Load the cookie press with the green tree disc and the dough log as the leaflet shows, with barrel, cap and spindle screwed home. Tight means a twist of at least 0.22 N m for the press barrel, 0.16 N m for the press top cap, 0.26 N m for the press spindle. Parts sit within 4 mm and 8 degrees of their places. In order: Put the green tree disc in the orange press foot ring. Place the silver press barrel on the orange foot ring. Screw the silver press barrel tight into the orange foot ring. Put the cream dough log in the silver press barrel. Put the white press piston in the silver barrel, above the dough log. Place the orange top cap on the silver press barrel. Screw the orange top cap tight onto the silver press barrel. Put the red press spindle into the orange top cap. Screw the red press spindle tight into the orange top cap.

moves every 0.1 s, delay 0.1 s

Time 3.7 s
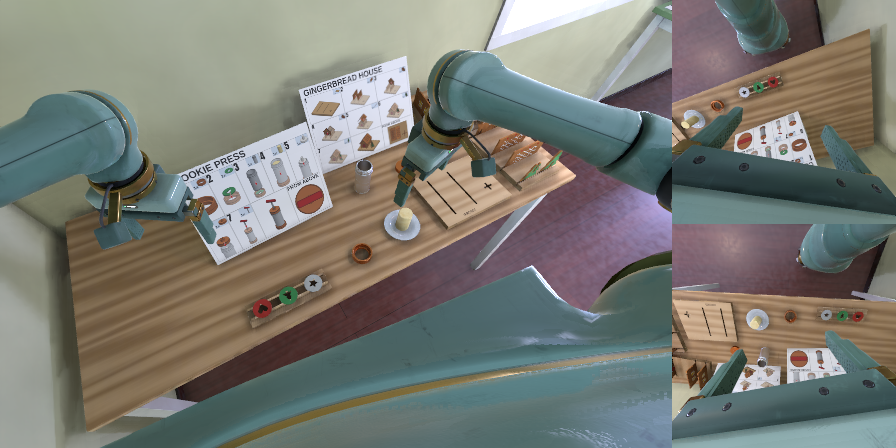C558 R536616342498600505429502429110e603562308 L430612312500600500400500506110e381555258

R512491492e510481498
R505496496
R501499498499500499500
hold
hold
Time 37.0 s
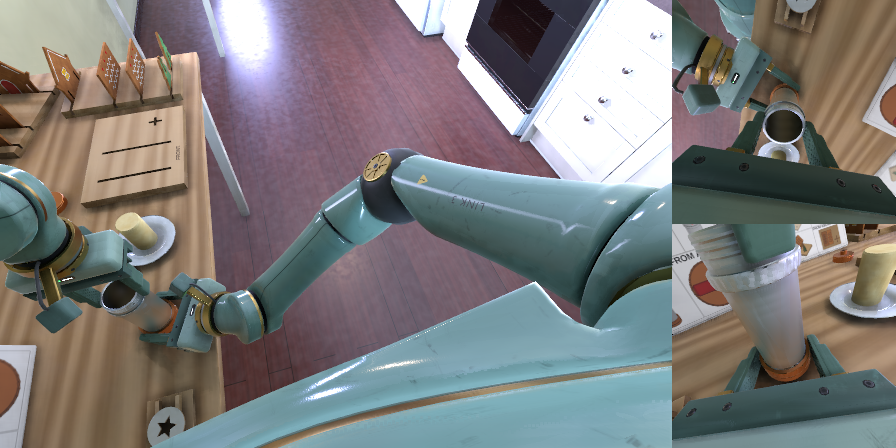C558 R414644287408539507507500600063e514576310 L416616288500600500404500473053e367546236

L500500500500550499500
L501500500500554500500
L501500500500555500500
L501500500500555499500
L500500499500555499500
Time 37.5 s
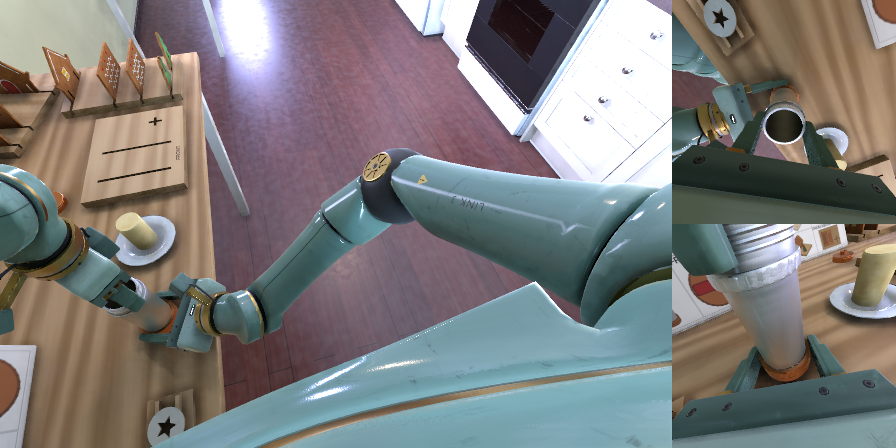C558 R414644287408539507507500600063e514576309 L416616288500600499417500556053e367548236

L500500499501555499500
L501500500501555499500
L501500500500556500500
L501500500501556500500
L500500500501555499500
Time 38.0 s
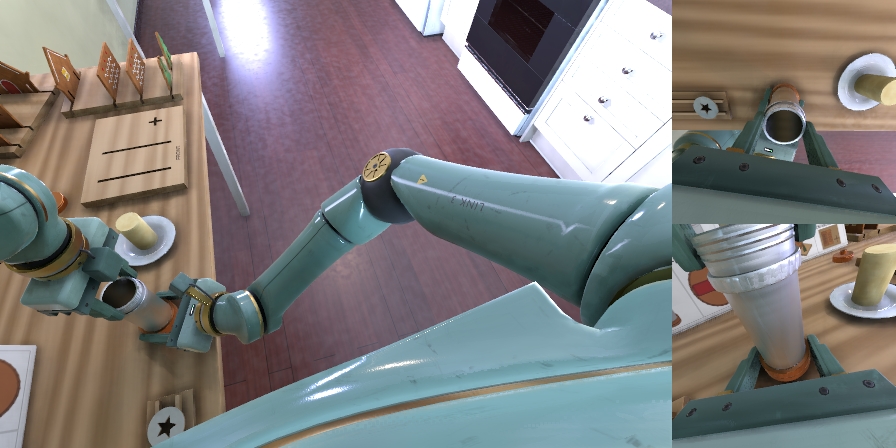C558 R414644287408539507507500600063e514576310 L416616288500600499507501600053e368551235

L500500500501555499500
L501500500501555499500
L501500500501555499500
L501500500501555499500
L501500500501555499500
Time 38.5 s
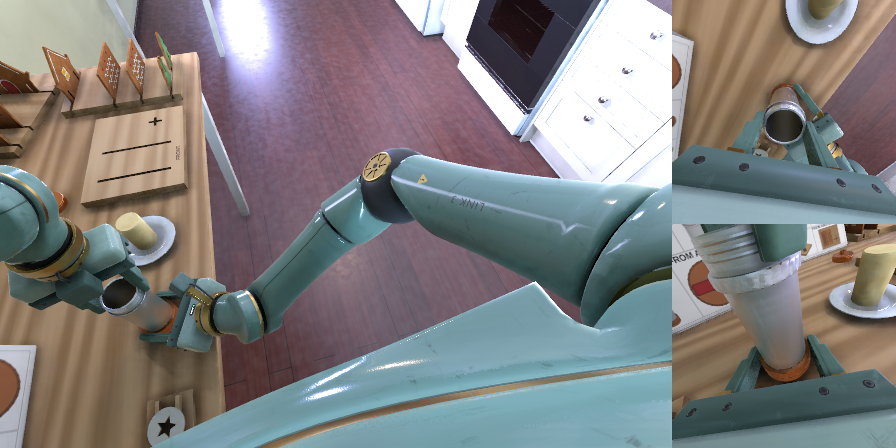C558 R414644287408539507507500600063e514576310 L416616288500600499589501545053e368554234

L501500500501556499500
L501500500500556499500
L501500500500555499500
L501500500500553498500
L501500500500543498500
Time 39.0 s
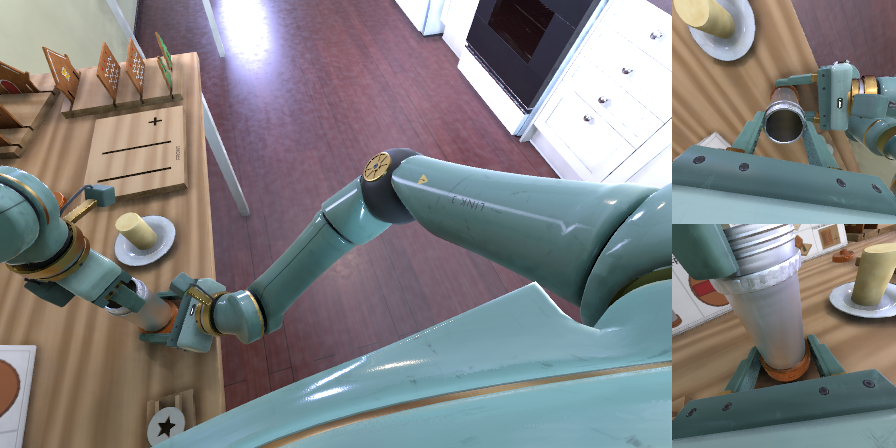C558 R414644287408539507507500600063e514576310 L415616288499600500584501446053e369557233

L502500500500530499500
L502500500500516499500
hold
hold
L501500499500489500514
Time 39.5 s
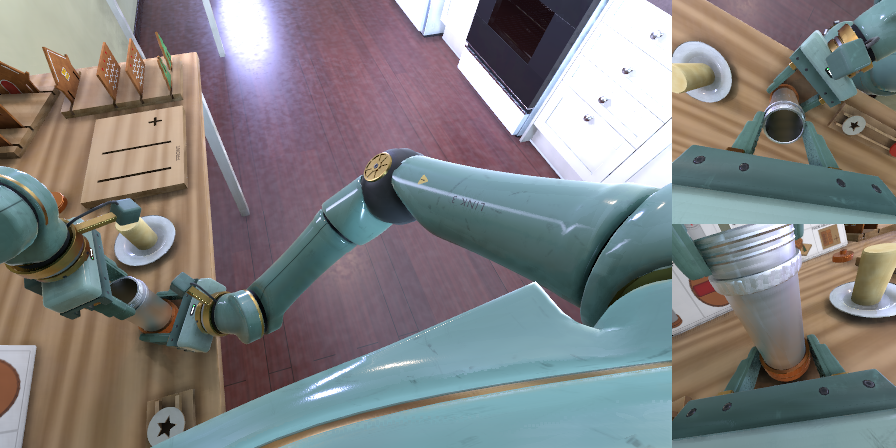C558 R414644287408539506507501600063e514576310 L416616288500600500549500413053e369559233

L501499499499476500512
L501499500499462499500
L500500500500451500500
L500499500500445500500
L500499499500445500500
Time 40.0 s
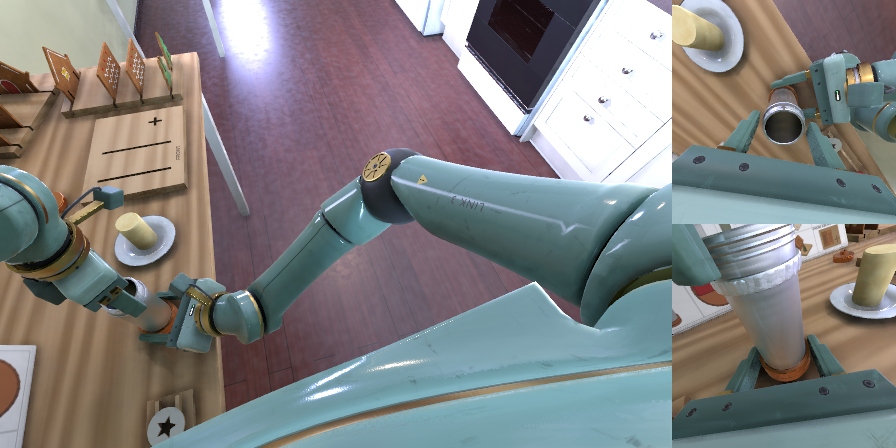C558 R413644287408539507507500600063e514576309 L416616288500600500586500450065e369557233

L500499499500445501500
L500500499500445501500
L500500500500445500500
L500499500500445500500
L501499500500445500500
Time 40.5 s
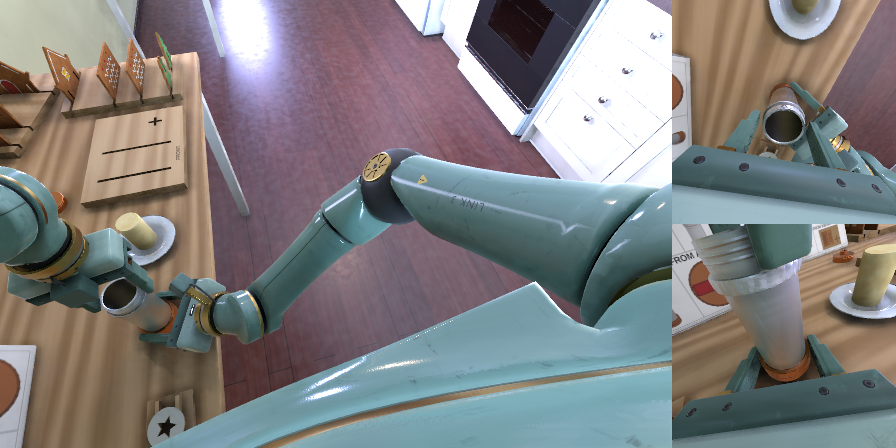C558 R413644287408539507507500600063e514576309 L416616288500600500587500549065e368554234

L501500500500445500500
L500500500499445500500
L500499499499445501500
L501499499500445501500
L501500500500445500500
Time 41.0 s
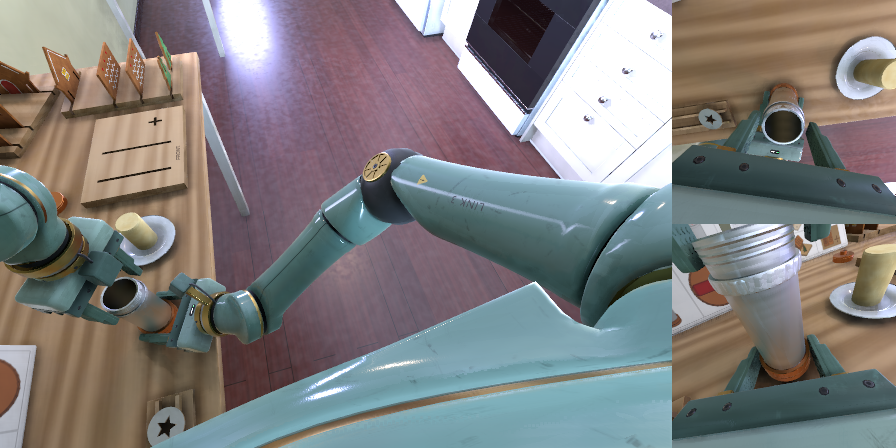C558 R414644287408539507507500600063e514576309 L416616288500600500502500600065e368551235

L500499500500445500500
L500499499499445500500
L500499500500445500500
L500500500500445500500
L501500499500445500500
